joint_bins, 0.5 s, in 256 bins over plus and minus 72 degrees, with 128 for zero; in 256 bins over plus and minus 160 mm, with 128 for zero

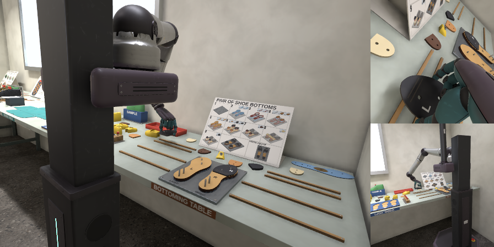R joints -30 81 22 63 124 -74 -23, 505 267 69, 1 0 -100, 10 -99 0, 52, tips 15 0 124, 15 91 126, 6 44 69, -10 41 62, -22 39 56. Torso joints 851. Base. Camera -315 -473 378, 77 59 -23, 62 -78 7

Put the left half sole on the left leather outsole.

142 113 120 170 117 151 142 99 128 128 128 128 128 128 128 128 128 128 128 128 128 128 128 130 128 128 128
